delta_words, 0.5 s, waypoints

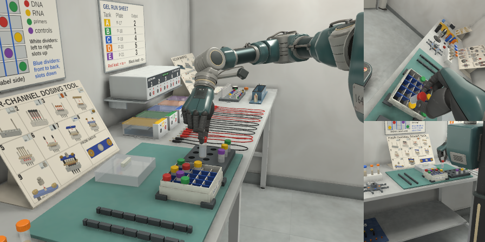R 54 290 818, -1 100 1, -35 0 -94, 8, tips 15 30 124, 16 62 125, 6 45 63, -10 42 56, -22 42 51. Camera 439, 0 28 96, 100 2 0

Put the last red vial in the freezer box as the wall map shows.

R left 18 down 24 near 76 tipright 1 close 8t501512497i502490497m500500500r500500500l501499501
